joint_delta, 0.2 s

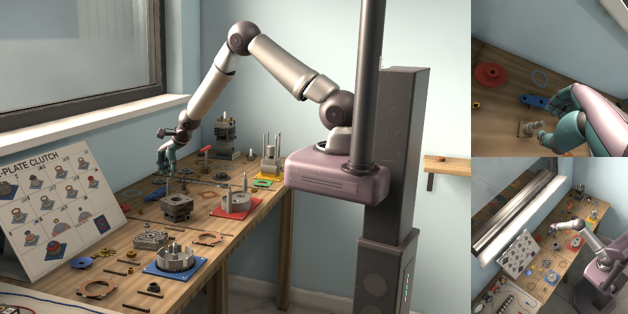R joints -5 58 -7 82 -26 5 39, 698 3 121, -1 0 -100, 99 -17 -1, 34, tips 15 23 124, 21 72 125, 4 72 126, -12 72 122, -27 74 109. Torso joints 814. Base. Camera -424 1196 618, 55 -79 -26, -82 -57 1

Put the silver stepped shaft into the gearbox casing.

R478556467484513459516501t500500500i500500500r500501500l500500500
